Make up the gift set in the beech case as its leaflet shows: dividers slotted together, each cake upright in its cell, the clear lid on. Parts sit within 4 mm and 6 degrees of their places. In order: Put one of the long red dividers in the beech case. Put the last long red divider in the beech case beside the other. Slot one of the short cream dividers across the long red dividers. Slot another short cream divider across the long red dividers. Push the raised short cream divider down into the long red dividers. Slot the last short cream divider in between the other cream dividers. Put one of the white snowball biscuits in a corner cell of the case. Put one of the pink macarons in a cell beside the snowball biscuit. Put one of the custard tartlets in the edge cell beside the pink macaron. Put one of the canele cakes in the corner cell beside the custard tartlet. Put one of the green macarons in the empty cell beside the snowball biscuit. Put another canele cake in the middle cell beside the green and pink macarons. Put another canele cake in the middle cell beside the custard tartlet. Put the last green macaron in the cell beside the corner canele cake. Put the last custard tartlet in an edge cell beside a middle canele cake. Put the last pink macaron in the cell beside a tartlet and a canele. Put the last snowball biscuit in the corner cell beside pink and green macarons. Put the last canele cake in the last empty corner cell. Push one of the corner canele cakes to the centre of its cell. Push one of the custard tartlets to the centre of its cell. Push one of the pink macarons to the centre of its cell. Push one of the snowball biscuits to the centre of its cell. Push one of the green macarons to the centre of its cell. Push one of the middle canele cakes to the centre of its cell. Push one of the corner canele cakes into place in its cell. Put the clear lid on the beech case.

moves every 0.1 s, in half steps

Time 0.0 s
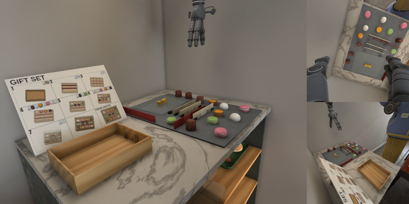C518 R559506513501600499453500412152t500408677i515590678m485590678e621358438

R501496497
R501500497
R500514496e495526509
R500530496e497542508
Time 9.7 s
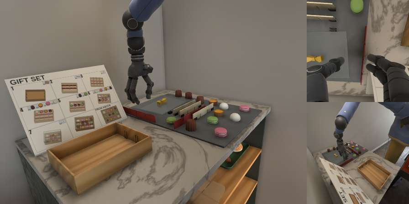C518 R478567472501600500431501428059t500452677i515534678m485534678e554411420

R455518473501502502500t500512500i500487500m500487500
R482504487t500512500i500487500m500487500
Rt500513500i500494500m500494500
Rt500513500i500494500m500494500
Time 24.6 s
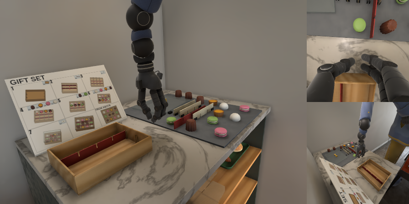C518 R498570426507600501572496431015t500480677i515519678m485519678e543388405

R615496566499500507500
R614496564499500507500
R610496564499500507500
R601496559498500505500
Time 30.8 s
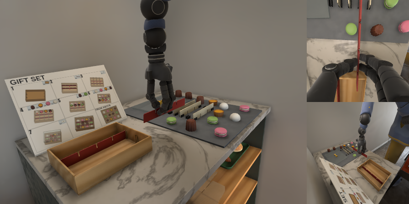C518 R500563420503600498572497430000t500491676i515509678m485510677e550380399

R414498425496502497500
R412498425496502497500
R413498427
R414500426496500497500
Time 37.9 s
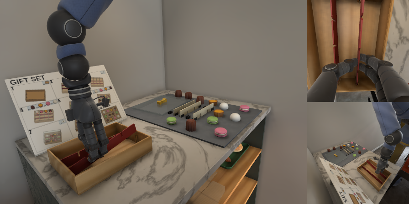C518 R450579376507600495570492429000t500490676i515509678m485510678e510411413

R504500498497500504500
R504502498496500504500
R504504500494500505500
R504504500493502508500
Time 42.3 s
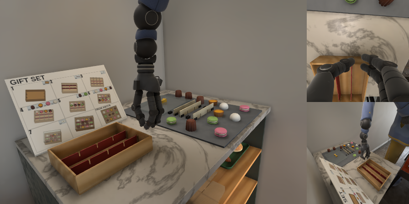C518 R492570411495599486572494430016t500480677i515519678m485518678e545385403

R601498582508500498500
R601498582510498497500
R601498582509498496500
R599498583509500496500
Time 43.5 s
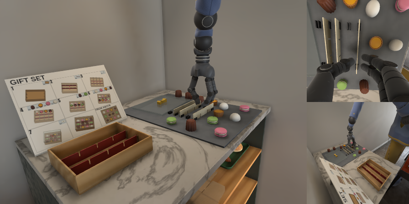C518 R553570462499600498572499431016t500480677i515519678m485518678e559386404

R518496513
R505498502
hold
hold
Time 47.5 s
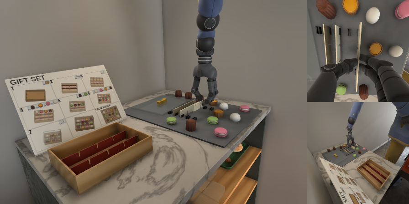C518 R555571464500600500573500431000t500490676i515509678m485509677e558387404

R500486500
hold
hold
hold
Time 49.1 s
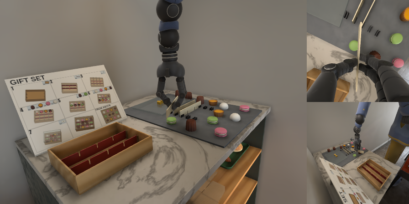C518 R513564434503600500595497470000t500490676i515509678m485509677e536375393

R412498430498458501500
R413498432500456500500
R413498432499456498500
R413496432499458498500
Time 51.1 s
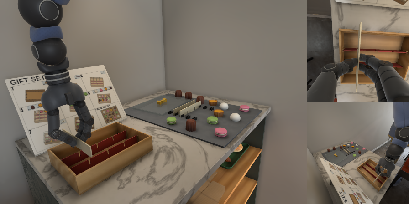C518 R438568378505600504569493572000t500490676i515509678m485509677e492387387

hold
hold
R504496500502500499500
hold
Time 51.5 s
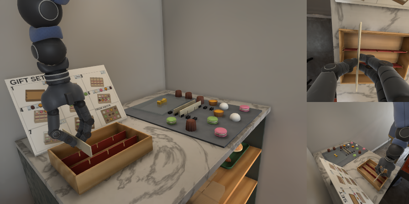C518 R438568378506600505569493572000t500490676i515509678m485509677e491387387

hold
hold
R516500496
R529504495
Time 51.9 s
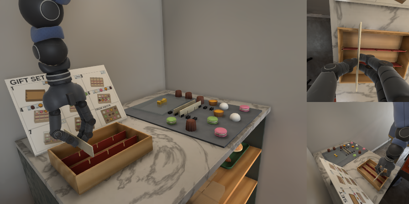C518 R440568378506600505569492572000t500490676i515509678m485509677e492387387

R526508494
R517510494
R510514497
R504516498
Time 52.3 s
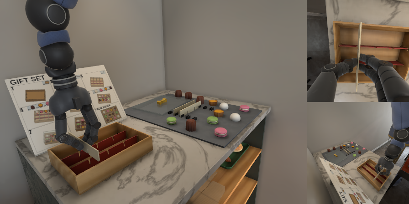C518 R442571377506600505569492572000t500490676i515509678m485509677e492389389

R502520499
R502522499
R504522498
R504518498
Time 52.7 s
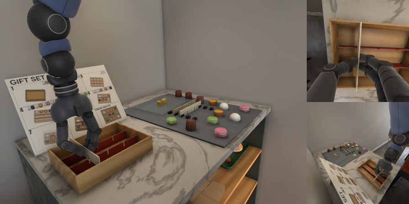C518 R442576378506600505569492572000t500490676i515509678m485509677e489393391

R504510498
Ri500480490
hold
hold
R501510497e483516502
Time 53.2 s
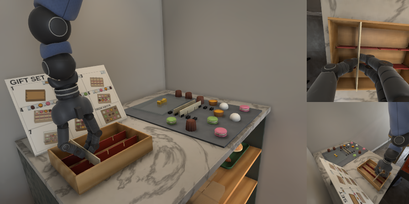C518 R442578378506600505569493572000t500490676i515509677m485509677e489394391

R501524497
R502530499
R502526499500500500500
R502514499
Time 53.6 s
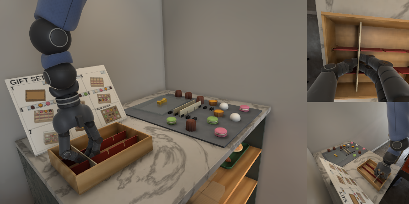C518 R442584377506600505569492572000t500490675i515509677m485509677e485399393

R504502498
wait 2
Rt500511495i500490496m500491497
Rt500499500i500499500m500499500
Rt500499500i500501500m500501500
Rt500498500i500503500m500503500
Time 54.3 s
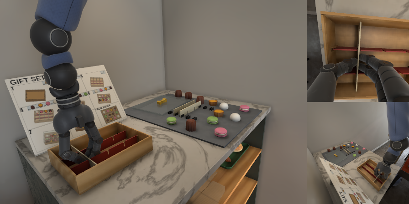C518 R442584377506600505569492572000t500488676i515510678m485510678e485399393

Rt500497500i500504500m500504500
Rt500494500i500507500m500507500
Rt500493500i500507500
hold
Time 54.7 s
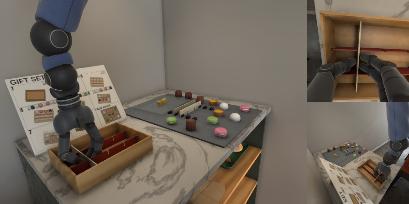C518 R442584378506600505569492572013t500481676i515517678m485517677e485400393

Rt500498501
Rm500501501
R502488499
R504474500
R514456511
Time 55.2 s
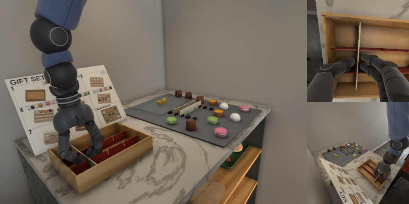C518 R443582378506600505569492572015t500480677i515518678m485518678e486398393

R531440527
R553440549500508500500e564452499
R574456568500518500500e572464509
R586476584500528500500t500502499e572478520
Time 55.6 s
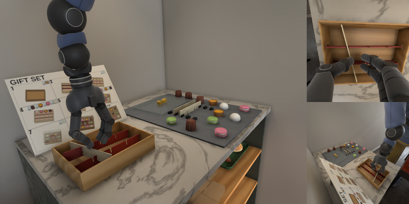C518 R452571387505600505574493567017t500478678i515518678m485518678e500387392

R588490588498534501500e570490524
R588496588500538500500
R588498588500540500500
R589496585500544500500
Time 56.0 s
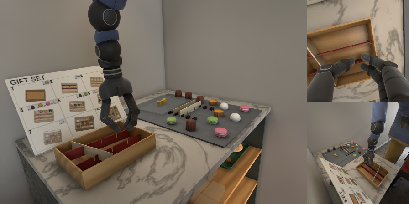C518 R471570406505600502589494545015t500480677i515518678m485518678e516384396

R592496586500546500500
R592496586501548502500e554504518
R590498587501550502500e551506517
R587498586501550502500e550510520
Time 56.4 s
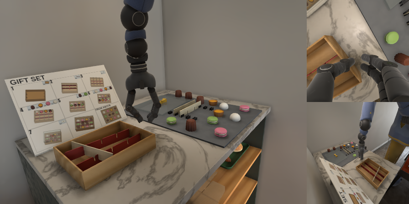C518 R490570424504600499599496511015t500480677i515518678m485518678e529383399

R589498585501550502500
R590496587501550502500
R590496587501548502500
R590496587503548501500
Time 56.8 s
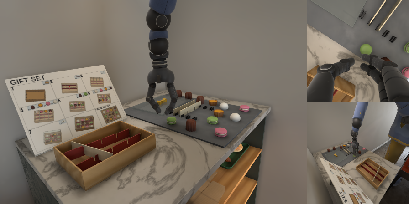C518 R508570443502600498597497474015t500480677i515518678m485518678e542385402

R589498585503546501500
R589498585503542501500
R589496585503540501500
R586496583503534501500
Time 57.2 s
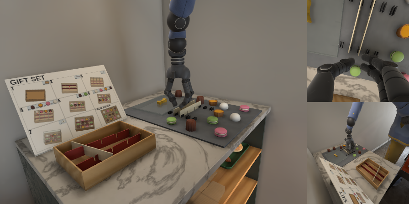C518 R527570462501600498583499445015t500480677i515519678m485518678e552388406

R581496578503528501500
R567496563503522501500
R545496542502514499500
R524496522502506499500
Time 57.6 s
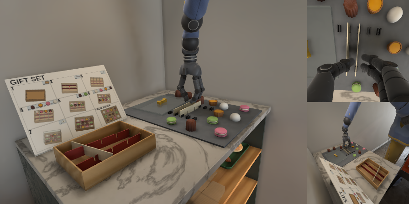C518 R542570476500600499573500432015t500480677i515519678m485518678e559392408

R507496505502502499500
hold
R499498498
hold
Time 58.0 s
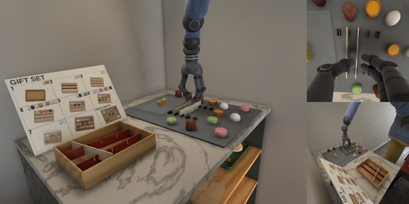C518 R543570477500600500572500431015t500480677i515519678m485518678e559393408

hold
hold
R498496496
hold
hold
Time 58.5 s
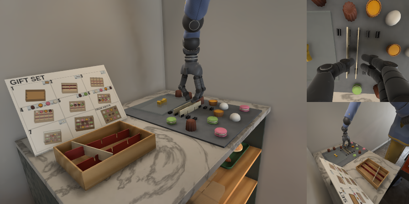C518 R543570477500600500572500431015t500480677i515519678m485518678e559392408

R499498498
hold
R499500498
R499510498
R499522498
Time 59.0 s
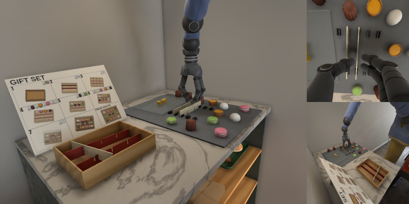C518 R542572477500600500572500431015t500480677i515519678m485518678e559393409

R497534499
R497542499
R499538498
R498528496
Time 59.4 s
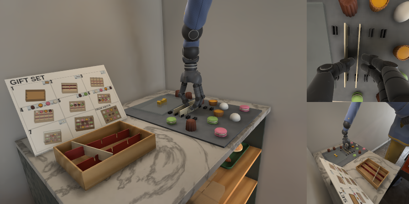C518 R542581477500600499572499431015t500480677i515519678m485518678e557400413

R500512496
R500502496
hold
hold
Rt500504500i500497501m500495500
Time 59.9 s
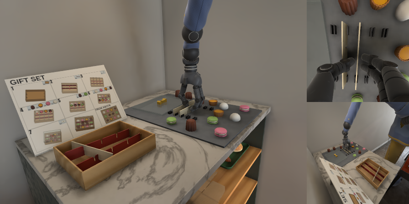C518 R542582477500600500572500431015t500480677i515519678m485518678e557401414

Rt500505500i500496501m500494500
Rt500505500i500496500
Rt500505500i500494500m500494500
Rt500505500i500494500m500494500
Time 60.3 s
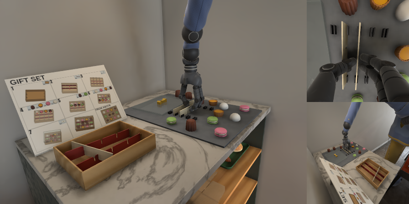C518 R542582477500600500572500431005t500486677i515514678m485512678e557401414

Rt500505500m500494500
R499494498t500501500i500494500m500499500
R499486498t500509496i500494497m500492496
R501472497t500518491i500487493m500485492
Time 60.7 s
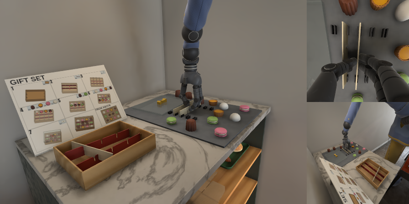C518 R542581477500600500572500431000t500487677i515510679m485510679e557400413

R501452497t500525486i500483490m500480489
R499440498m500481490
R499448498i500482492m500481491
R502462499t500523488
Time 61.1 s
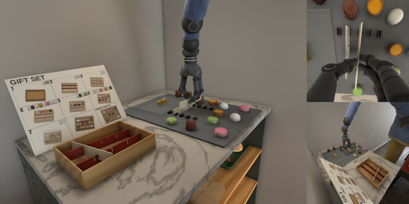C518 R542571477500600500572500431000t500490676i515509677m485508678e558393409

R500480500
hold
hold
hold
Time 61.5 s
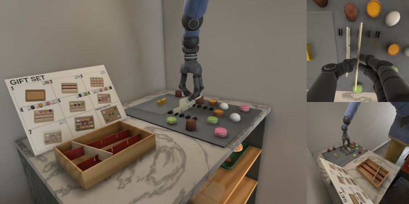C518 R542569477500600500572500431000t500490676i515509678m485508678e558392408

R488494488500496500500e499510507
R469494478500492500500
R445492460500484500500
R423492449500478500500
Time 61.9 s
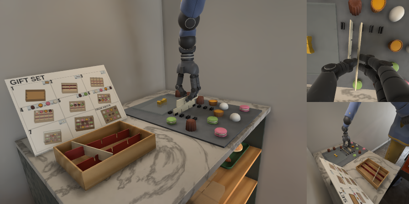C518 R535568473500600499577500436000t500490676i515509678m485508678e556390407

R413492441499470498500
R407494434499464498500
R410494431499460498500
R411492428499458498500
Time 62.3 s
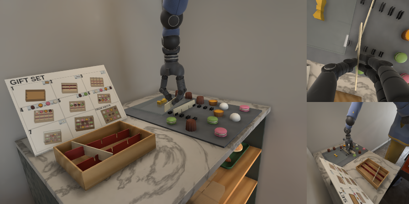C518 R517567460502600499590498457000t500490676i515509678m485508678e545386404

R414492426500456500500
R416494425498452501500
R418496425497450499500
R419496422499450498500
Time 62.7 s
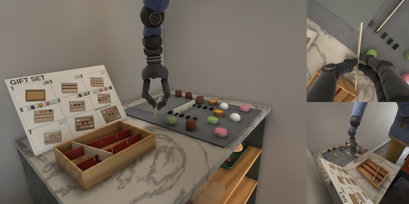C518 R498567444503600500600497491000t500490676i515509678m485508678e534383400

R422494418499450498500
R425494417499450498500
R427496416500452500500
R429498415500454500500
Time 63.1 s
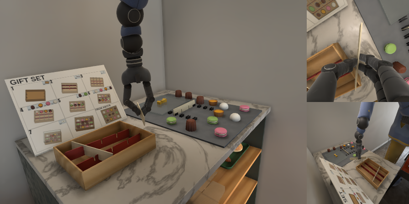C518 R481566427504600501596495527000t500490676i515509678m485508678e522381395

R431498414499454498500
R430496412499456498500
R430496412500460500500
R431496414500462500500
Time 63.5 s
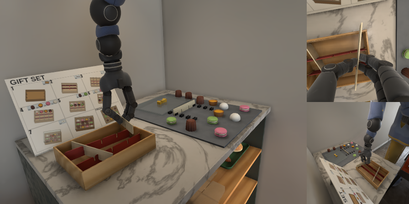C518 R466566409505600503582494557000t500490676i515509678m485508678e510380391

R436498416500466500500e464522504
R439498421498472501500e481530520
R452496439498482501500e484526517
R472496461498490501500
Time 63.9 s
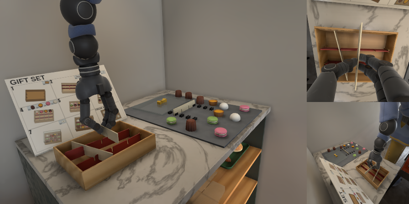C518 R453566394505600504569494572000t500490676i515509678m485508678e504383391

R488496479
hold
hold
hold
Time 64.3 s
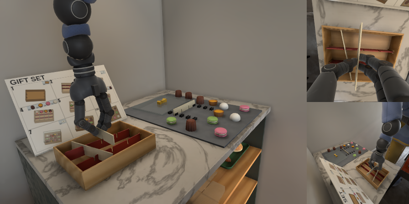C518 R451566391505600503567494574000t500490676i515509678m485508678e503384391

hold
hold
R504496498
R504496500
hold
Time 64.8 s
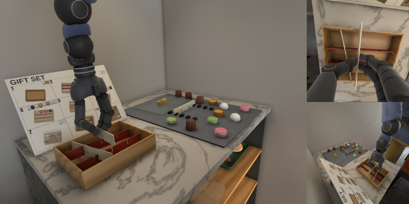C518 R451566391505600503568495574000t500490676i515509678m485508678e504384391

hold
R503498496502500499500
R504498498
R510496506
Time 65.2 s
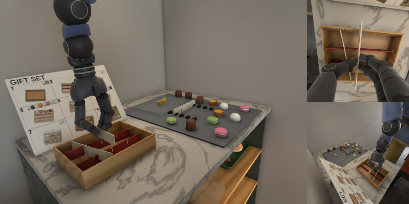C518 R451566391505600504568494574000t500490676i515509678m485508678e503384391

R520496517
R533498531
R545500540
R550500547
